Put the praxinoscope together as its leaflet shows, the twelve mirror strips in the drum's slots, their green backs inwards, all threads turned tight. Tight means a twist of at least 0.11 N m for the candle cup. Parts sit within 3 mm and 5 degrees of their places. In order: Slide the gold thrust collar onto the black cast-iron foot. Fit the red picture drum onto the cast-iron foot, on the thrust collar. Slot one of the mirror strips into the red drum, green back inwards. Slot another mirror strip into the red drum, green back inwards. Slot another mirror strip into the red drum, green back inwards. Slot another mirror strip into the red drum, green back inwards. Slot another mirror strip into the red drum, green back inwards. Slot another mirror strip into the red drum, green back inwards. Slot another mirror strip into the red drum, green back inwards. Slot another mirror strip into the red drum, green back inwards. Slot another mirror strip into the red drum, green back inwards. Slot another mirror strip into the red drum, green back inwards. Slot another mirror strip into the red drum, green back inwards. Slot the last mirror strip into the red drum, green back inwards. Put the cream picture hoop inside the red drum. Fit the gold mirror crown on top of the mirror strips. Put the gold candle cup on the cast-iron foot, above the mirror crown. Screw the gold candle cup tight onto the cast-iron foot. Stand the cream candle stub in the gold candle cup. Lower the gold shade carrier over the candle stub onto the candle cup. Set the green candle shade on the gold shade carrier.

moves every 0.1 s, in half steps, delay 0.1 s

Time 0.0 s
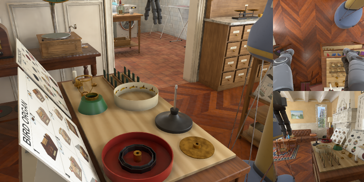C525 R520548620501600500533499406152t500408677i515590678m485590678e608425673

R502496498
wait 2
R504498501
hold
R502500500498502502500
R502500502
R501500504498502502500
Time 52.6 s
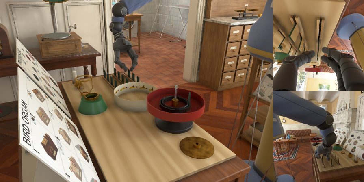C525 R485607552530573438590500544017t500479677i515519678m485519678e550495658

R504510499
hold
hold
hold
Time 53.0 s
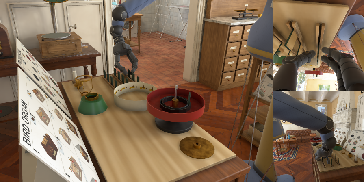C525 R485609552530573439590500544017t500479677i515519678m485519678e550495658

hold
Rt500505500i500495500m500496500
hold
Rt500505500i500495500m500496500
Rt500505500i500495500m500496500
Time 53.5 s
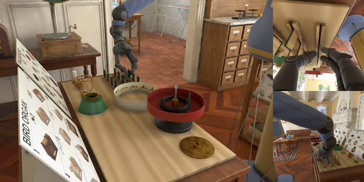C525 R485609552530573439590500544009t500484677i515515678m485515678e550495658

Rt500505500i500495500m500496500
Rt500505500i500495500m500496500
Rt500502500i500495500m500495500
Rt500506497i500496498m500496498
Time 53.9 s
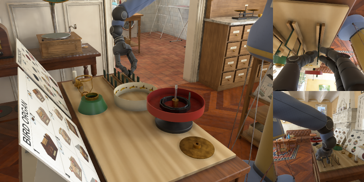C525 R485609552530573439590500544001t500488677i515511679m485512678e550495658

Rt500517491i500487493m500488494
Rt500528484i500480489m500481490
R502488498t500530482i500477488m500478489
R502474498t500529483
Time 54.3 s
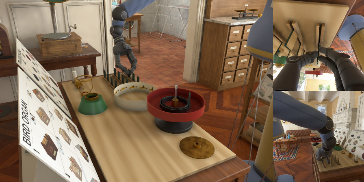C525 R485609552530573439590500544000t500490676i515510677m485510677e550495658

R502454498t500528484e503482505
R505430495e507472506
R513420478
R528424451498500500500
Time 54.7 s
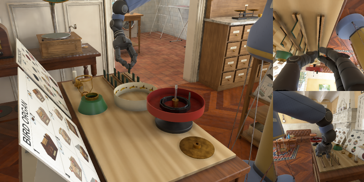C525 R487594549529573438590501544000t500490676i515510677m485510677e552490660

R543446428497500497500
R548464413
R550480407497498497500e482502481
R552486405495500495500e481506477
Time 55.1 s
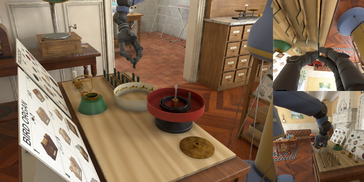C525 R496588533531572437590500544000t500490676i515510677m485510677e551490659

R552486405493500496500e482510480
R554486406493500496500
R554484406
R555486404495500497500
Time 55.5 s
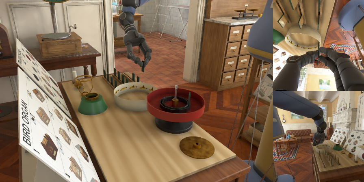C525 R508585510533569435590499544000t500490676i515510677m485510677e546491654

R555486404495500497500e472514469
R552486405495502497500e473512465
R552486405494502499500e472508463
R554486406494500499500
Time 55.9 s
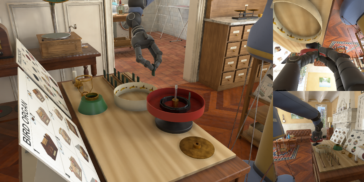C525 R518583492534566433590498544000t500490676i515510677m485510677e540493645

R554486406495500497500
R552488405495500497500
R553486403493502496500e466512449
R555488404e466512443
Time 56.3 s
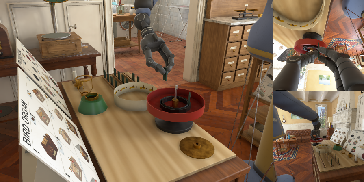C525 R529580472535563431590498544000t500490676i515510677m485510677e532495634

R552486405494500499500e464518443
R552486405494500499500e467522439
R548496414495502497500e470522442
R540516431e475526447
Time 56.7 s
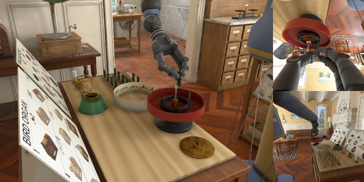C525 R540579452536560429590497544000t500490676i515510677m485510677e524499619

R527526455496500499500e484528463
R513532480
R502526498
R502510502
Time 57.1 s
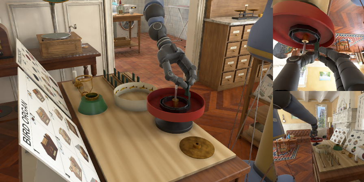C525 R543585446537559428590498544000t500490676i515510677m485510677e522503614

hold
hold
hold
hold
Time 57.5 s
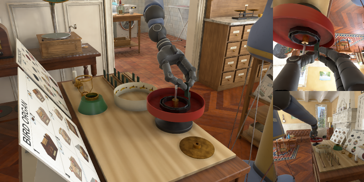C525 R543585446537559428590498544000t500490676i515510677m485510677e522503614

hold
R503506497500504498500
R503514495
R506514493500504498500
R506510493
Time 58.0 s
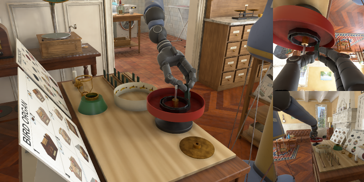C525 R543587446536559427591496542000t500490676i515510677m485510677e522506614

R505510495
R502508498
R502504500
R501500504
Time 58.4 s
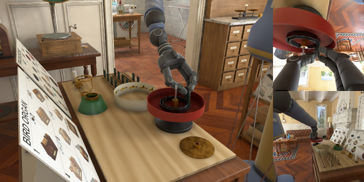C525 R543590445536558427591496541000t500490676i515510677m485510677e522507613

R499498504502496500500
R500496502506492501500
R501496494513490505500
R504498491521492509500
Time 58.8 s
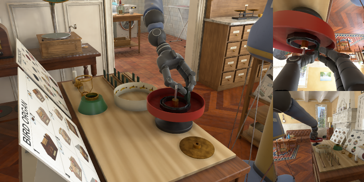C525 R543590446538562432589495545000t500490676i515510677m485510677e520504610

R505500489522494511500
R507502489520498511500e482454451
R508502492513506505500
R508500494506514501500
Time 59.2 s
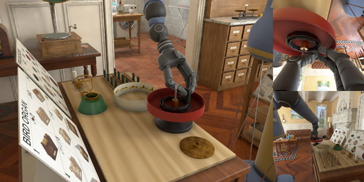C525 R543591444535572440589495546000t500490676i515510677m485510677e517496601

R508500492500526502500
R511500486500534502500
R514500485500540500500t500527485i500476488
R513496480500542500500
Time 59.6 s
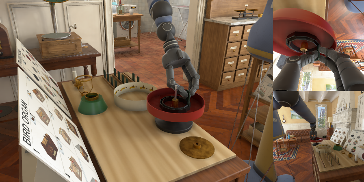C525 R545591442522573436596495527000t500490676i515510677m485510677e518499602

R510496482500542500500e499516494
R508498483500538502500e497512487
R507498485500532502500e495510487
R507500489500524500500e495506487
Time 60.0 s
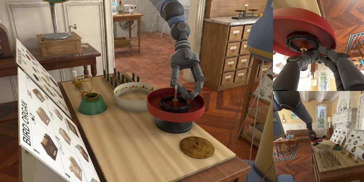C525 R546591438501573432600495496000t500490676i515510677m485510677e517502599

Re497498495
R504500499500504500500
R502494498
hold
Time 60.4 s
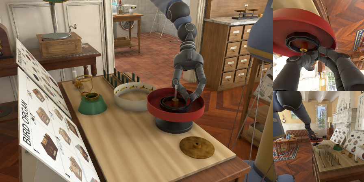C525 R546591438497573432599495490000t500490676i515509677m485510677e516501598

hold
Rt500521489i500482491m500483492
Rt500507497i500494498m500494498
Rt500499500i500501500m500501500
Rt500498500i500502500m500502500
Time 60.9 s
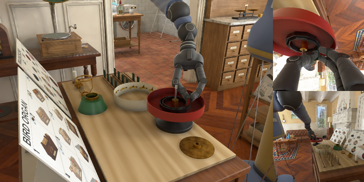C525 R546591438497573432599495490000t500489676i515511678m485511678e516501597

Rt500497500i500503500m500503500
Rt500497500i500504500m500504500
Rt500493500i500506500m500506500
Rm500504500
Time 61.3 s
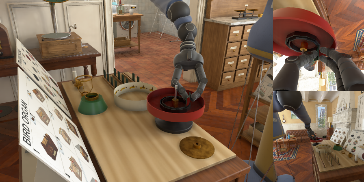C525 R546591438497573432599495490009t500484676i515515678m485516678e516501597

Ri500504500m500503500
hold
R502496498
R502484498
R502466500
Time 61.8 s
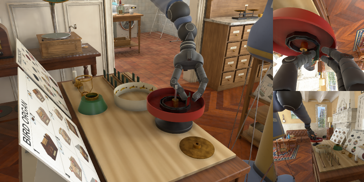C525 R545591438497573432599495490016t500480676i515519678m485519678e516501598

R497448514500498500500
R487442530500494502500
R468464558500490502500e527476582
R456498584500486500500e539496607
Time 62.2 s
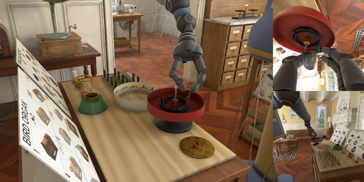C525 R543581442498573431600496493016t500480676i515519678m485519678e519494608

R449514597500484500500
R449518599500484502500
R447516597500484502500e552502598
R450516595502484502500
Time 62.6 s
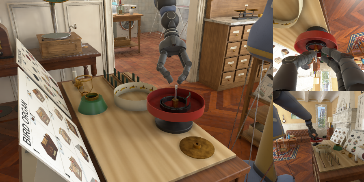C525 R532584464505572431600496504016t500480676i515519678m485519678e530496631

R450514595502484502500
R449516597502484500500
R449516599502484500500e543500565
R449514597500486502500e543494557
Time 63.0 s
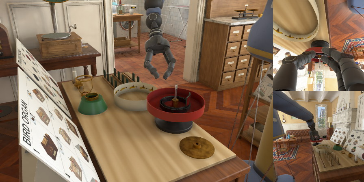C525 R521587485513573433599497516016t500480676i515519678m485519678e540496646

R450514595500486502500
R450516595502484500500
R450516595502484500500
R448514595502484502500
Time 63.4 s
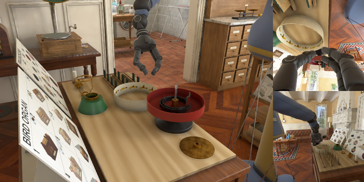C525 R509591506520572434596498527016t500480676i515519678m485519678e548495655

R450516595502484502500e515492516
R450514595502484502500e508486508
R448514595502484502500e502490500
R452518587502486500500e493492494
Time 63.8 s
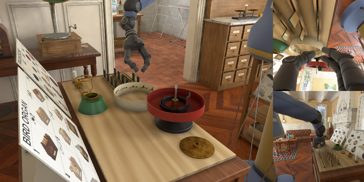C525 R498595528526572436592500538016t500480676i515519678m485519678e551493659

R470546561504490501500e485504484
R483562529
R496558507
R502540500
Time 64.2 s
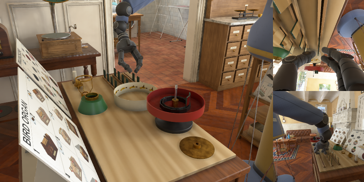C525 R491605539530573438590500544016t500480676i515519678m485519678e548496656

R502518498
hold
hold
hold
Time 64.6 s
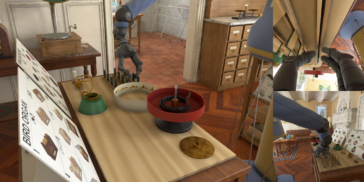C525 R492609539530573439590500544016t500480676i515519678m485519678e548497656

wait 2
Rt500503500i500496500m500497500
Rt500504500i500495500m500496500
Rt500504500
Rt500504500i500495500m500496500
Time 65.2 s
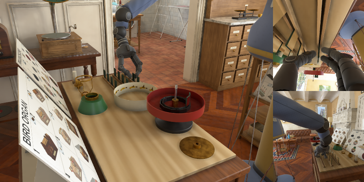C525 R491609539529573439590500543010t500483676i515515678m485516678e548497656

Rt500504500i500495500m500496500
Rt500504500i500495500m500496500
Rt500504500i500495500m500496500
Rt500499500i500500499m500496500
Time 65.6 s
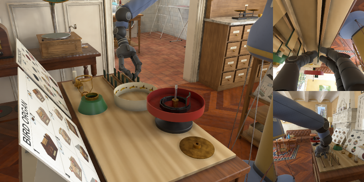C525 R491609539529573439590500543002t500487677i515511679m485512678e548497656

Rt500504498i500495498m500497499
Rt500516492i500487494m500489495
R502496498500498500500t500527486i500479490m500482491
Rt500529483i500476488m500479489
